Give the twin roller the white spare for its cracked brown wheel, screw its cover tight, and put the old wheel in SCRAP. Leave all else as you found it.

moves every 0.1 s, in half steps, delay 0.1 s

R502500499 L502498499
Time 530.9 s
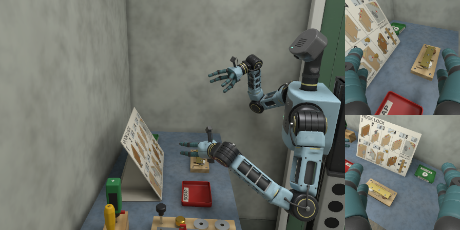C520 R559583597414542472462483591112t519434631i519566631m481566631r481434631e630625645 L527630511463529588593502538111t519566631i519434631m481434631r481566631e611655449

R502496499 L502496501
R502488499e500488500 L502486501e498488499
R502474499e500476500 L502474501e500474500
R502460499e502462499 L502460499e500458500
R502448499e498450499 L502448499e498450499
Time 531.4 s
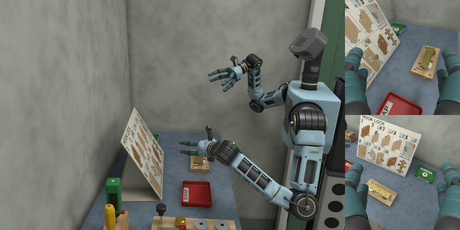C520 R559581597414542472462483591112t519434631i519566631m481566631r481434631e630623645 L527628511463529588593502538111t519566631i519434631m481434631r481566631e611653449

R502436499e493440502 L502438499e494446498
R502436501e493438502 L502436499e492446498
R502440501e496442501 L502442499e494448498
R502446501e498448499 L502446501e498450501
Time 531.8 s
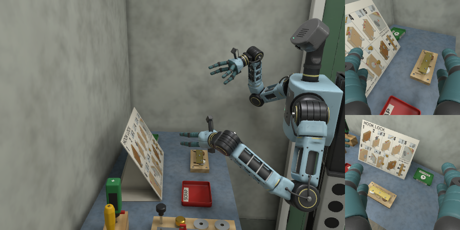C520 R559571597414542472462483591112t519434631i519566631m481566631r481434631e629613645 L528618511463529588593502538111t519566631i519434631m481434631r481566631e610644449

R502450499e502452499 L502450501e499450502
R502450499e502452499 L502450501e499448502
R502448499e502450501 L502450499e500448500
R502446501e500448500 L502448499e498448499
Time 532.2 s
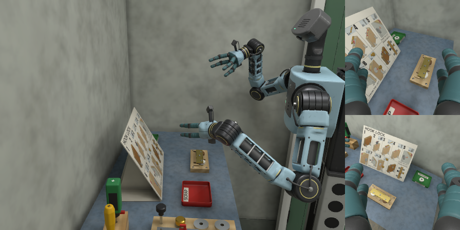C520 R559562597414542472462483591112t519434631i519566631m481566631r481434631e629604645 L527609511463529588593502538111t519566631i519434631m481434631r481566631e610635449

R502448501e500448500 L502448499e498448499
R502448501e500450500 L502448499e498448499
R504450499e502452499 L502450501e499450502
R504448499e500450500 L502446501e498448501
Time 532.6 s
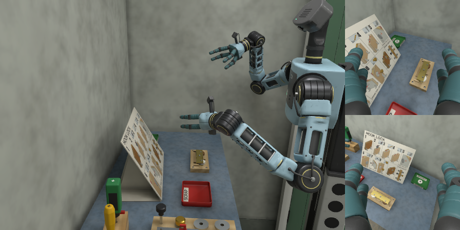C520 R559553597414542472462483591112t519434631i519566631m481566631r481434631e629594645 L527600511463529588593502538111t519566631i519434631m481434631r481566631e610626449

R502448499e500450500 L502448501e499448502
R502446499e500448500 L502446499e498448499
R502450499e502452499 L502450499e502448501
R502458499e507458498 L502458499e506450502
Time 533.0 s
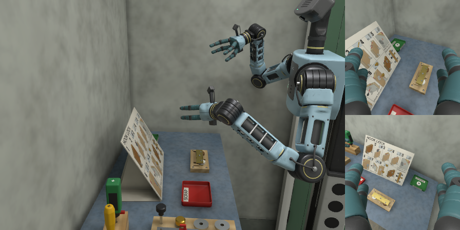C520 R559544597414542472462483591112t519434631i519566631m481566631r481434631e629585645 L527591511463529588593502538111t519566631i519434631m481434631r481566631e610617449

R502472499e509472496 L502472499e507462504
hold
R502494499
hold
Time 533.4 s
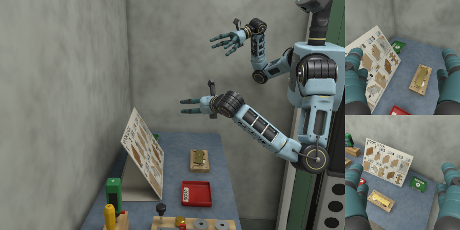C520 R559538597414542472462483591112t519434631i519566631m481566631r481434631e631580645 L528586511463529588593502538111t519566631i519434631m481434631r481566631e612610449

hold
hold
R504498499 L502496499
B501501500
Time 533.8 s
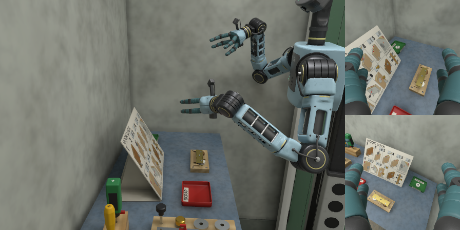C520 R559538597414542472462483591112t519434631i519566631m481566631r481434631e630580645 L527586511463529588593502538111t519566631i519434631m481434631r481566631e611610449

B506505499
B515513498
B525522497
B533530497
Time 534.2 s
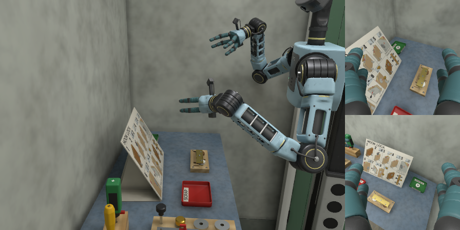C520 R558538597414542472462483591112t519434631i519566631m481566631r481434631e627580643 L526585511463529588593503538111t519566631i519434631m481434631r481566631e608610448

B540536496
B545540495
B548542494
B547541495
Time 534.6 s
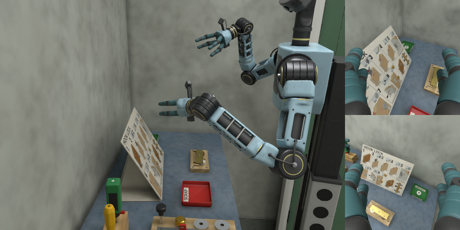C520 R537538587413542473463483591112t519434631i519566631m481566631r481434631e609579634 L504585502464529589593502537111t519566631i519434631m481434631r481566631e587610439

B545539495
B541536496
B534531496
B526523497
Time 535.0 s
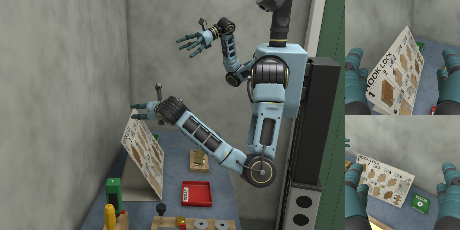C520 R514538578413542474465483592112t519434631i519566631m481566631r481434631e587580624 L480586493466529589594502535111t519566631i519434631m481434631r481566631e562610429

B516514498
B507506499
hold
L509496505
